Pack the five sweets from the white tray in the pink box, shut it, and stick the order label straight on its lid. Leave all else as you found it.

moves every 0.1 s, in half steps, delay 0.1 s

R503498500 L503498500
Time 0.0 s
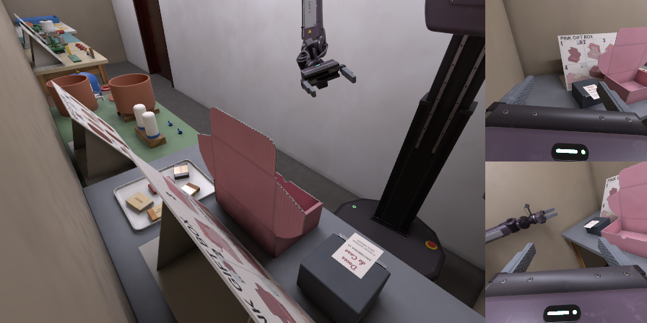C536 R566568431515507401405528488110e562491528 L602573309406507466467512593110e724559383

B502497501
B507490503
B514481506
B521472508
B527464510
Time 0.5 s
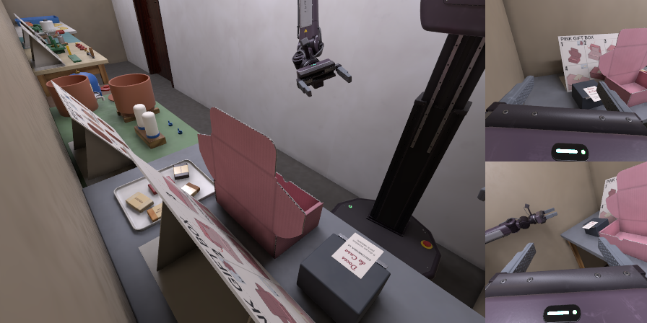C536 R558568431516507402405528486110e552491528 L596573309407507464465512593110e716559384

B532458512
B536453514
B538450515
B539449516
B538450515
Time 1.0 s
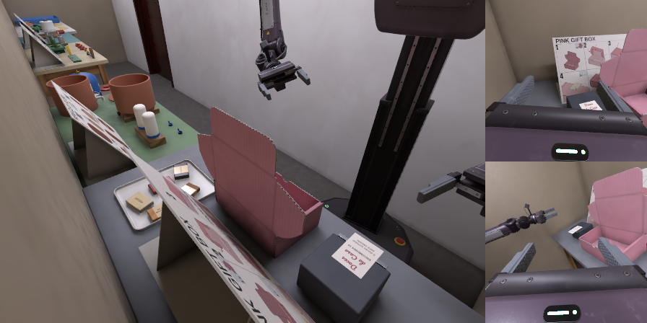C536 R525568428522507403406529481110e515491524 L569573309409507459460512591110e687559390

B536452514
B533457513
B529463512
B523469509
B517477507
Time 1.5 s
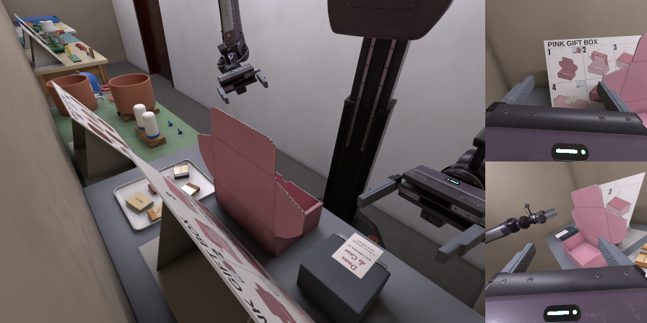C536 R498569424526507404407529477110e483491520 L548573307411508455456512589110e661559394

B510487504
hold
hold
hold
hold
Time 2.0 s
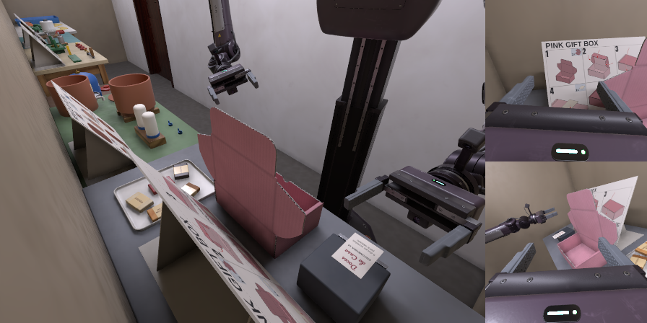C536 R496568423527507404407528476110e479491519 L546573306411507454455512589110e658559395

hold
hold
hold
hold
hold
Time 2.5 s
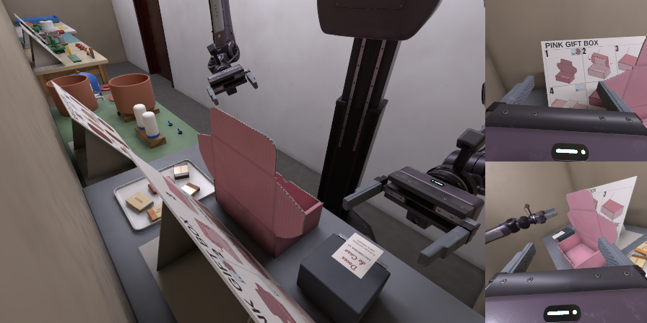C536 R494568423527507404407529476110e479491519 L545573306411507454455512589110e657559394

hold
R503500501 L503500501
R500510500e500512500 L500510500e499512498
R501526502e500528500 L501526502e499528498
R503540501e500542500 L503540501e497540499
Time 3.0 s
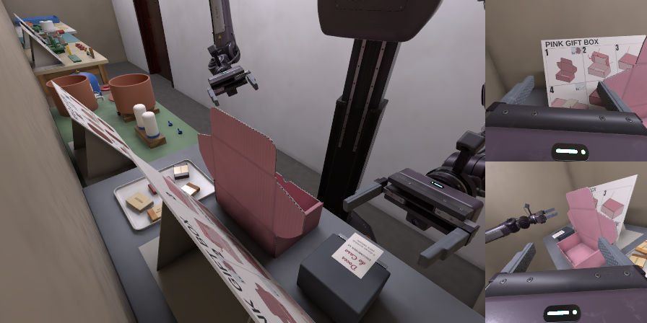C536 R494571423527507404407529476110e479494519 L545576307411507454455512589110e657562394

R503548501e501552502 L503548501e497542499
R503548501e501552502 L503550501e496542498
R503540501e500544500 L503542501e499540498
R503538501e500540500 L503536501e499540498
R503538501e500540500 L503536501e499540498
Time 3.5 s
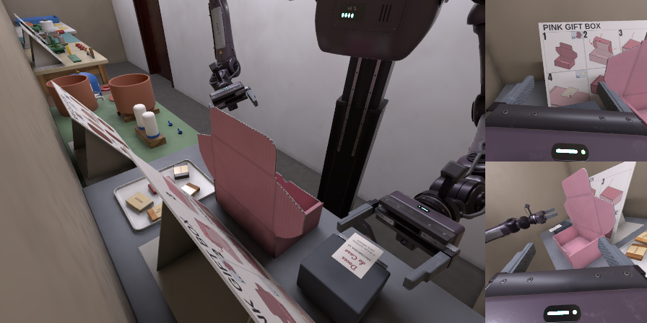C536 R494584423527507404407528476110e479507519 L545589306411507454455512589110e657574394

R503538501e500540500 L503538501e499540498
R503530501e499534498 L503532501e499540498
R503518501e499520498 L503518501e499532498
hold
hold
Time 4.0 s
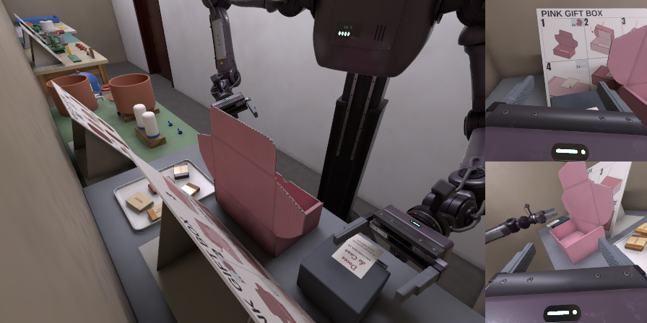C536 R495591423527507404407529476110e479514519 L545596306411507454455512589110e657582394

L503500501
R503500501
hold
R499496498504504491500 L501496502508504505500e506496487
R495490492509508473500 L501490506524510511500e515488472
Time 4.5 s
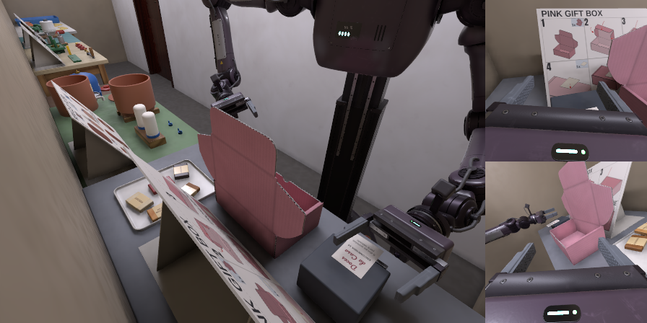C536 R494591423526507404408532478110e479514519 L545596307411507455456509589110e658582393

R490484485515514456494 L501486509539518518493e512486467
R485480479521520442500 L498480513555524520500e499490465
R480482479524524433491 L498478513563526517489
R480482479523526431500 L498478513567524513500
R483484480522528432492 L498478515571522508495
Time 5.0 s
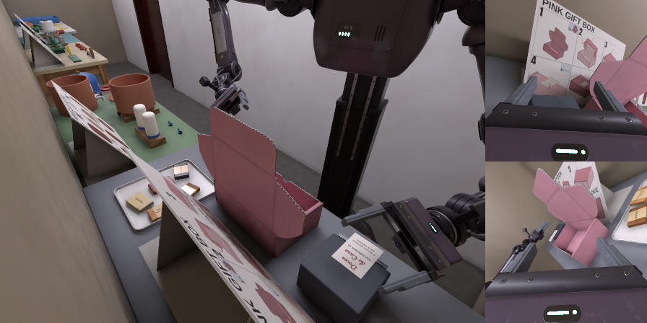C536 R489586418513514402438578503101e479507518 L544591310403510479477456587099e658579384

R484486482520528431500 L500476514571522501500
R483488484519530432497 L500478514571520496496
R483490484517532433500 L501478513571516489500
R483490484515534434496 L501480513570512484495
R485492488514534432500 L501480513570508480500e470482455
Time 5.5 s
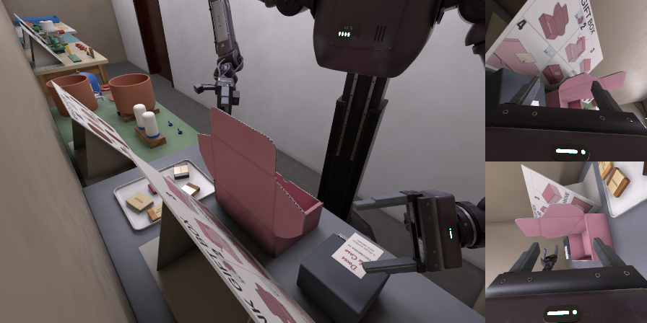C536 R485584413499526403496596526090e479501518 L544585313402520503484414548085e655575373

R486494490514536432496 L501480513569504474496e480472449
R485498488514540435500 L501478513566500470500e502452440
R485500488513544438496 L503480512564494467495e510446440
R486502490511546439500 L505482511564490463500e507442444
R485506491510546440496 L504482510561484462496e506438445
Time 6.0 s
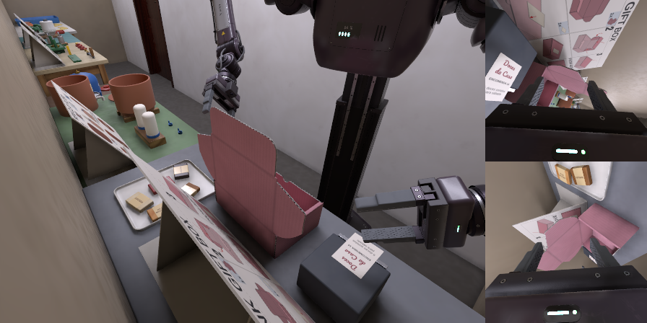C536 R480584409483545412568570522082e481495518 L544580316411540523456412482076e653562356

R482510490509550443500 L503480508557480460500e504434450
R483516487507554444497 L504480510556476458496e499434453
R482522486505556447500 L504482510554472457500e497434457
R478528483504558450496 L504482510552468458496e493436462
R477534482504560453500 L504482507549464458500e489438467
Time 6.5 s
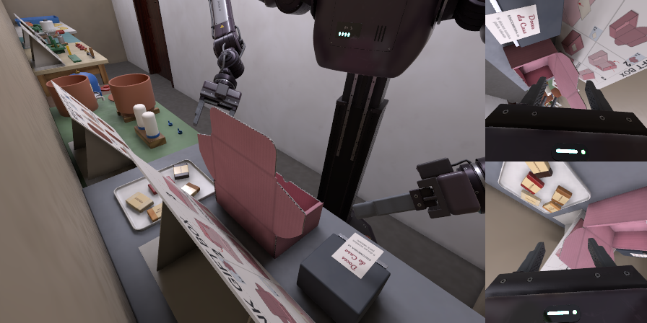C536 R475588405471560425595529486071e480500519 L544576318423558528440452436064e654548346

R475544475502558458496 L504482507546460457496e484440470
R471554469502552466500 L504482507545458458500e481442474
R469560465501538476496 L503486505532466468500e483454480
R470566460 L502492503514484484500e488480491
R479552466 Le492498498
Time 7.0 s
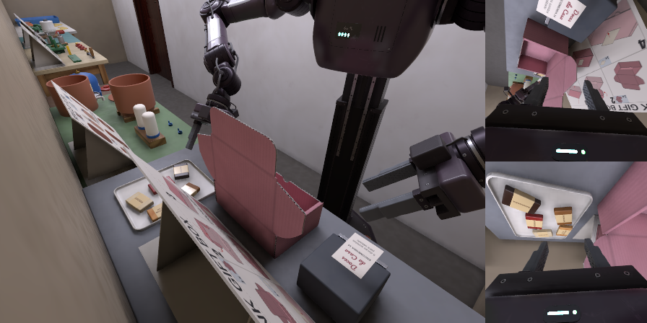C536 R465605395461572442583500445063e477534511 L544572319437572528459500409060e651531339

R493524485
R502502499500500500500
L504498502
R501498502
hold
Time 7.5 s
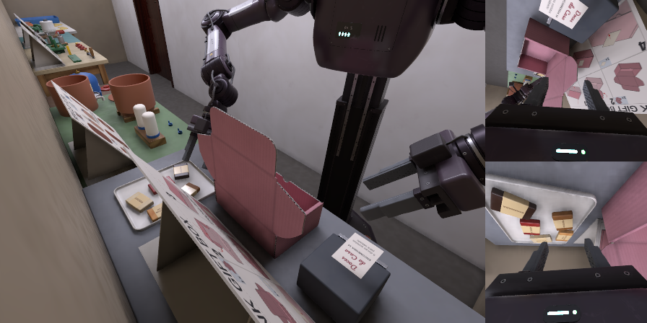C536 R464608393462572442583500445063e478538509 L545572319437572528459500409060e651532339

R499502498
R491520489
R482538478
R479546473
R480546475
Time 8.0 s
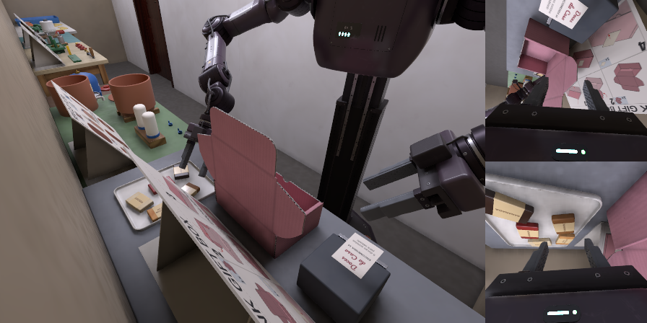C536 R460615388462572442583500445063e479545505 L545572319437572528459500409060e651532339

R486542481500502500500
R490536487
R493526493
R498520497498500501474
R499512498
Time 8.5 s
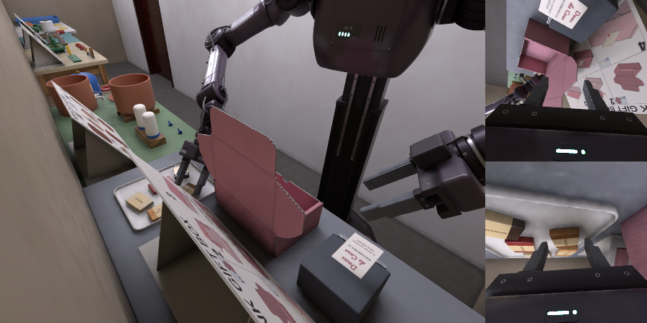C536 R457624385461572442583500444063e481552501 L545572319437572528459500409060e651532339

R500506500500500500500
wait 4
R501498502500500500492
hold
hold
hold
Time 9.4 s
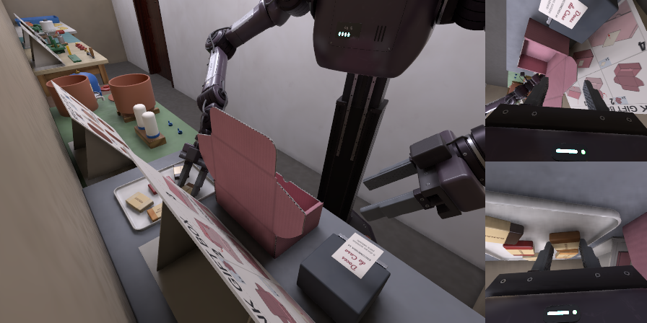C536 R457625384461572442583500444044e481552500 L545572319437572529459500409060e651532339

hold
R502498503
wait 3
R504482502
R507462507
R514436519
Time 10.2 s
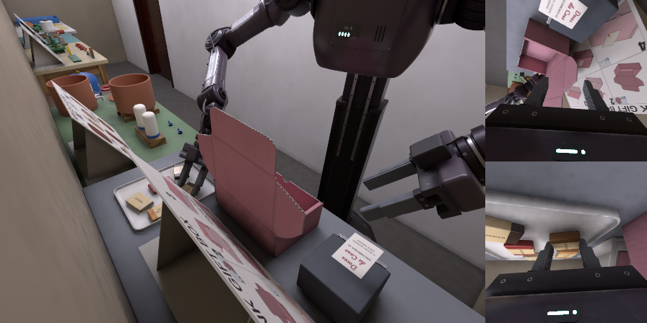C536 R457623385461572442583500444044e480550502 L545572319437572529459500409060e651532339

R523418533500502500500
R541420543500510500500
R560430547500516500500e494460520
R576446542501524502500e498490504
R585460530500528500500
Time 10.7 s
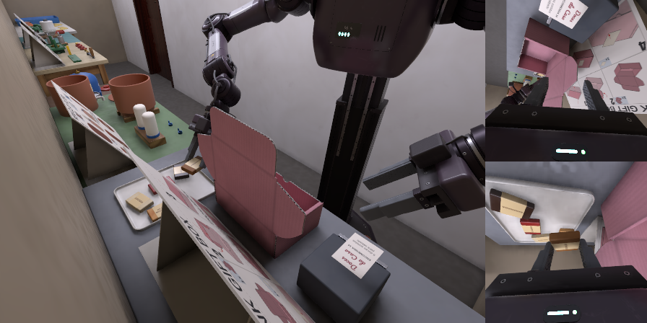C536 R468603395456572446578500437044e478539509 L545572319437572529459500409060e651532339

R589472496500524500500
R586482463500518500500
R576490436500512500500
R570498423500508500500
R567500418
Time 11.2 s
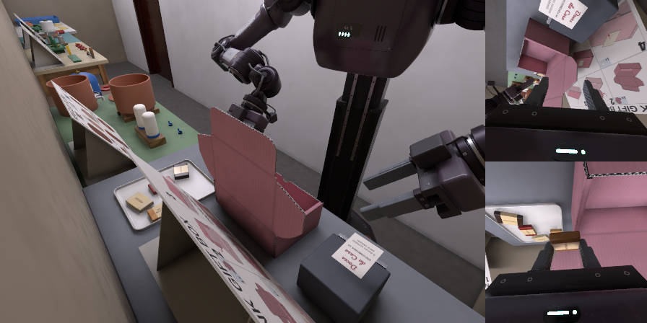C536 R490598387448572455565500424044e489567489 L545572319437572529459500409060e651532339

R563500416500502500500
R561500417500502500500
R564500418500502500500
R562500419500504500500
R557500425
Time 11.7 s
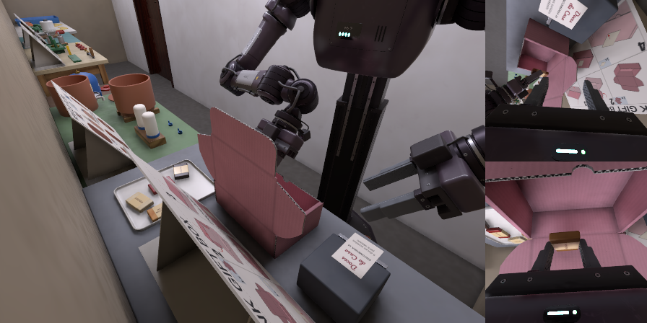C536 R506599365446572457563501422044e495572465 L545572319437572529459500409060e651532339

R534500456
R511500488
hold
hold
hold
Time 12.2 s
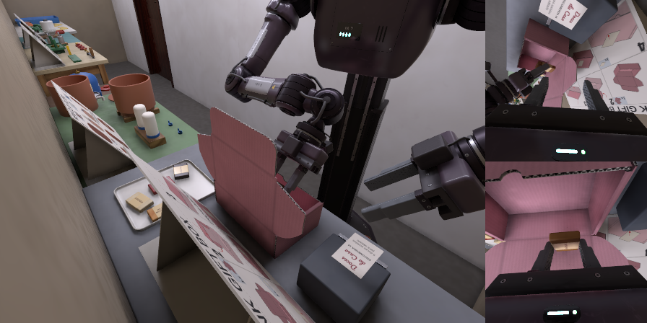C536 R514599354445572457562501422044e499571452 L545572319437572529459500409060e651532339

hold
hold
R498498504
R498498504
hold
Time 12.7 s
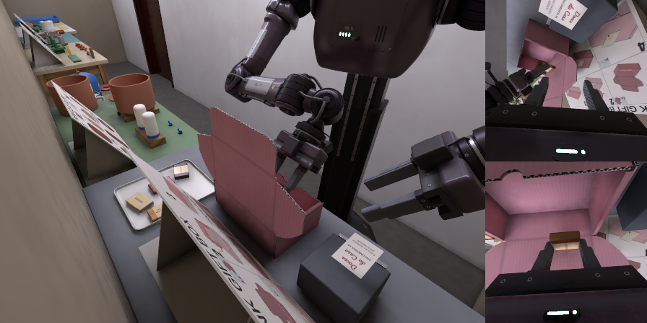C536 R514599354445572457562501422044e499571452 L545572319437572529459500409060e651532339

hold
hold
R498520501
R497544502
R494564501497502499500
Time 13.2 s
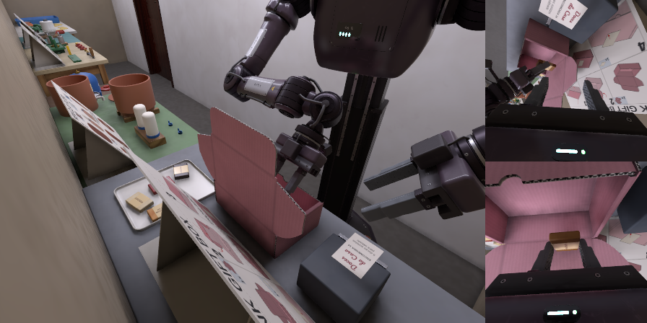C536 R514603354445572457562501422044e498571452 L545572319437572529459500409060e651532339

R493576500
R492574498e481470474
R492564498e490474473
R493550500
R496536500500500500512
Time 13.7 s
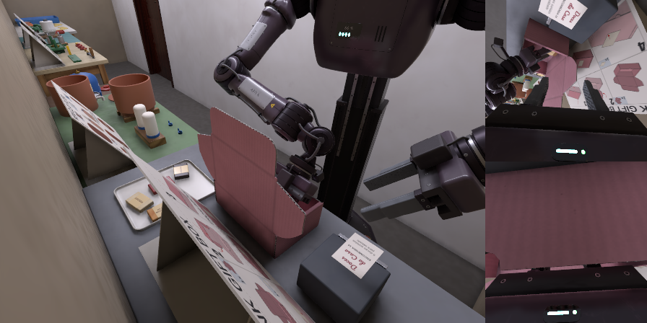C536 R511623353445572457561500421044e491562446 L545572319437572529459500409060e651532339

R498518501
hold
hold
hold
R499500503
hold
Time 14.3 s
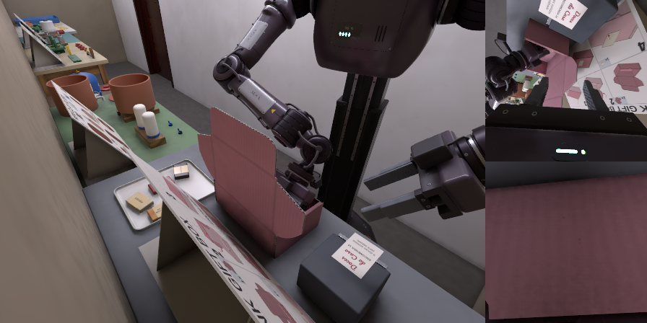C536 R511626353445572457561500421056e491561445 L545572319437572529459500409060e651532339

hold
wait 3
R500496504
hold
R499498503
hold
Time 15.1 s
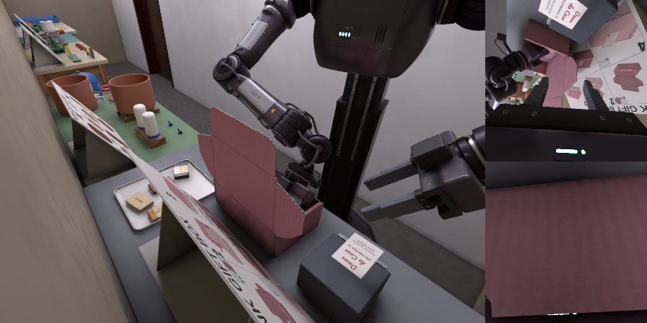C536 R511625353445572457561500421056e491561445 L545572319437572529459500409060e651532339

hold
R502480503
R504456507
R507428507
R507408512
R497404525
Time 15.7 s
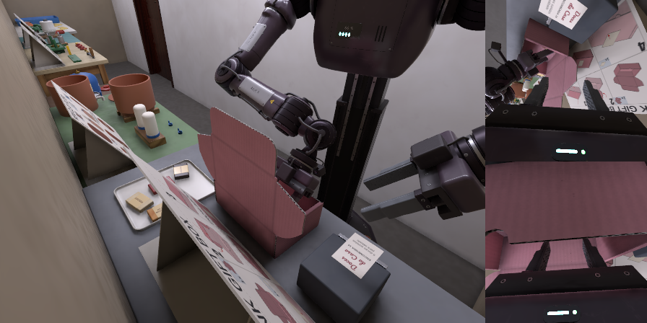C536 R513611354445572457562500421056e494567451 L545572319437572529459500409060e651532339

R481414542500500500503
R460446565
R444478584e487512586
R437492591
R437498591
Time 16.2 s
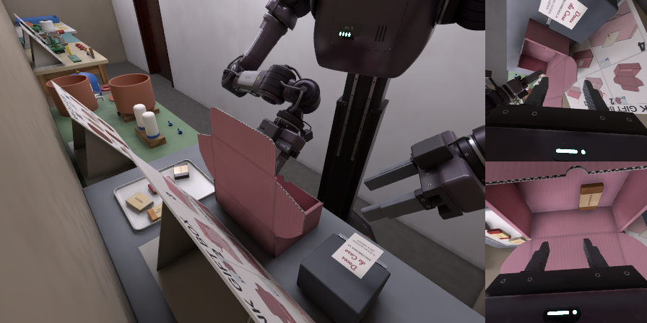C536 R501598372446572457562499421059e494572473 L545572319437572529459500409060e651532339

R438500590
R437498589499502503503
R431500583
R424504575
R415508560
